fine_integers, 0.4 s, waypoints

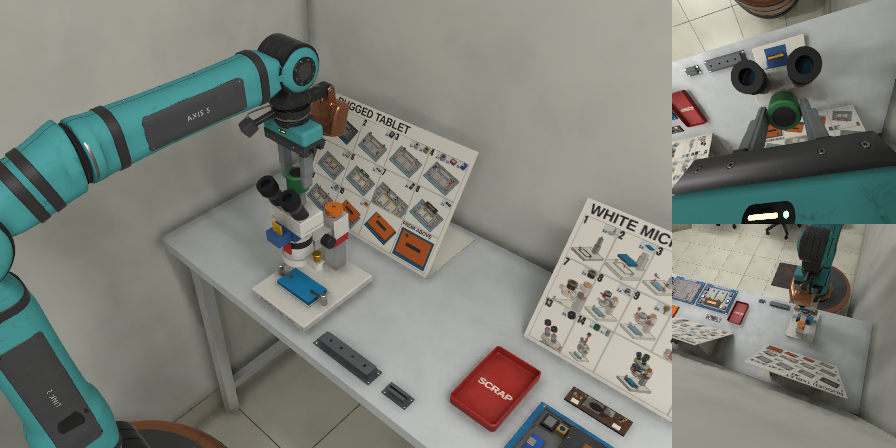R 558 36 308, 1 1 -100, -9 100 1, 44. Base. Camera 28 -745 934, 49 61 -62, 77 -64 -3
55827,3579,30804,-1368,31320,84,4357,0,0,0

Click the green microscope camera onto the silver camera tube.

55806,3585,30482,-1369,31309,99,4201,5,6,0
